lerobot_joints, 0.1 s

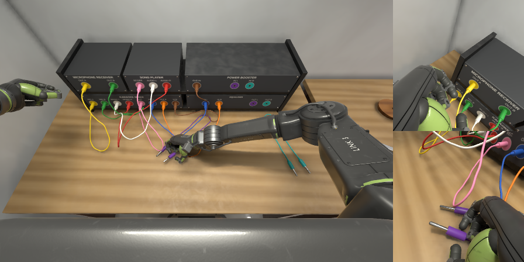R joints 65 18 -114 89 -128 14 -121, 360 99 -3, -36 37 -86, 71 70 0, 14, tips 17 26 106, 17 67 108, 6 43 74, -10 40 66, -21 39 59. L joints 76 99 -86 121 52 -38 118, 462 426 267, 55 -52 -65, -57 -81 17, 15, tips 17 -26 107, 17 -68 108, 6 -44 74, -10 -40 66, -21 -39 59. Torso joints 445. Base. Head 0 58. Camera 89 2 639, 53 0 -85, 0 -100 0
{"right_j1.pos": 65.5, "right_j2.pos": 18.4, "right_j3.pos": -113.7, "right_j4.pos": 89.1, "right_j5.pos": -127.5, "right_j6.pos": 14.1, "right_j7.pos": -121.4, "right_grip.pos": 15, "right_thumb_x.pos": 17.2, "right_thumb_y.pos": 26.2, "right_thumb_z.pos": 106.4, "right_index_x.pos": 17.2, "right_index_y.pos": 67.1, "right_index_z.pos": 107.7, "right_middle_x.pos": 6.3, "right_middle_y.pos": 43.2, "right_middle_z.pos": 73.6, "right_ring_x.pos": -9.7, "right_ring_y.pos": 40.1, "right_ring_z.pos": 65.6, "right_little_x.pos": -21.1, "right_little_y.pos": 38.6, "right_little_z.pos": 59.1, "left_j1.pos": 75.6, "left_j2.pos": 98.9, "left_j3.pos": -85.5, "left_j4.pos": 120.6, "left_j5.pos": 51.7, "left_j6.pos": -38.0, "left_j7.pos": 117.5, "left_grip.pos": 15, "left_thumb_x.pos": 17.3, "left_thumb_y.pos": -26.0, "left_thumb_z.pos": 106.7, "left_index_x.pos": 17.2, "left_index_y.pos": -67.8, "left_index_z.pos": 108.0, "left_middle_x.pos": 6.0, "left_middle_y.pos": -43.9, "left_middle_z.pos": 73.9, "left_ring_x.pos": -10.0, "left_ring_y.pos": -40.1, "left_ring_z.pos": 65.8, "left_little_x.pos": -21.1, "left_little_y.pos": -39.4, "left_little_z.pos": 59.2, "t1.pos": 445.2, "forward.pos": 0.0, "left.pos": 0.0, "turn_left.pos": 0.0, "pan.pos": 0.1, "tilt.pos": 58.3}

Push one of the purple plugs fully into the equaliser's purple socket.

{"right_j1.pos": 65.9, "right_j2.pos": 17.8, "right_j3.pos": -115.2, "right_j4.pos": 88.3, "right_j5.pos": -125.9, "right_j6.pos": 12.7, "right_j7.pos": -121.8, "right_grip.pos": 7, "right_thumb_x.pos": 17.2, "right_thumb_y.pos": 31.2, "right_thumb_z.pos": 106.4, "right_index_x.pos": 17.2, "right_index_y.pos": 62.1, "right_index_z.pos": 107.7, "right_middle_x.pos": 6.2, "right_middle_y.pos": 43.5, "right_middle_z.pos": 74.1, "right_ring_x.pos": -9.9, "right_ring_y.pos": 40.5, "right_ring_z.pos": 66.4, "right_little_x.pos": -21.3, "right_little_y.pos": 39.5, "right_little_z.pos": 59.6, "left_j1.pos": 75.6, "left_j2.pos": 98.9, "left_j3.pos": -85.5, "left_j4.pos": 120.5, "left_j5.pos": 51.8, "left_j6.pos": -38.0, "left_j7.pos": 117.4, "left_grip.pos": 16, "left_thumb_x.pos": 16.8, "left_thumb_y.pos": -25.5, "left_thumb_z.pos": 106.7, "left_index_x.pos": 17.4, "left_index_y.pos": -68.2, "left_index_z.pos": 108.1, "left_middle_x.pos": 6.0, "left_middle_y.pos": -44.0, "left_middle_z.pos": 74.1, "left_ring_x.pos": -10.0, "left_ring_y.pos": -40.4, "left_ring_z.pos": 65.8, "left_little_x.pos": -21.5, "left_little_y.pos": -39.3, "left_little_z.pos": 59.0, "t1.pos": 445.0, "forward.pos": 0.1, "left.pos": 0.0, "turn_left.pos": 0.0, "pan.pos": 0.1, "tilt.pos": 58.2}
